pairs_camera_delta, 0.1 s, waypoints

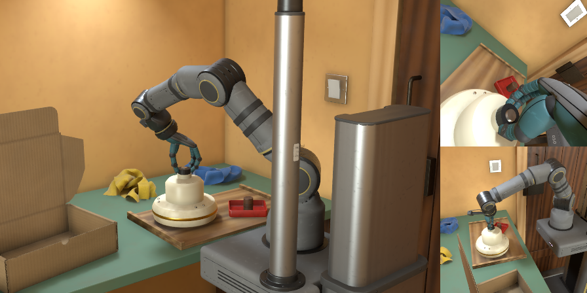R -100 61 1621, -1 97 25, 94 -8 33, 28, tips 10 18 104, 21 58 105, 6 60 105. Base. Camera 617, 0 -97 -25

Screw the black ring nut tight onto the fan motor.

position x=+1 y=+1 z=-2 rotation rx=-0.3 ry=+12.9 rz=+2.8 grip=-16 thumb thumb_x=+5 thumb_y=+14 thumb_z=-3 index index_x=-2 index_y=-6 index_z=-1 middle middle_x=-1 middle_y=-9 middle_z=-3 | base forward=+0 left=+0 turn_left=+0.0
